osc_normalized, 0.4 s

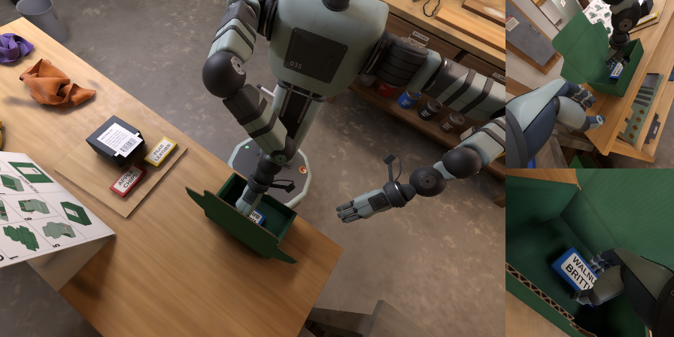R 497 -4 19, 2 -1 -100, 98 -20 2, 51, tips 12 7 104, 17 71 105, 3 71 105, -10 71 102. L 418 241 160, -1 -22 -98, -76 64 -13, 26, tips 13 -20 104, 17 -59 105, 4 -59 105, -10 -59 102. Base. Camera 740 19 805, -45 -8 -89, -37 92 11

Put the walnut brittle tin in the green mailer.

[0.000, 0.000, 0.000, 0.000, 0.000, 0.000, -0.34, -0.007, -0.073, 0.006, 0.000, 0.045, 0.003, 0.000, 0.028, 0.003, -0.001, 0.028, 0.000, 0.000, 0.000, 0.000, 0.000, 0.000, 0.000, 0.34, 0.000, 0.000, 0.000, 0.000, 0.000, 0.000, 0.000, 0.000, 0.000, 0.000, 0.000, 0.000, 0.000, 0.000, 0.000]
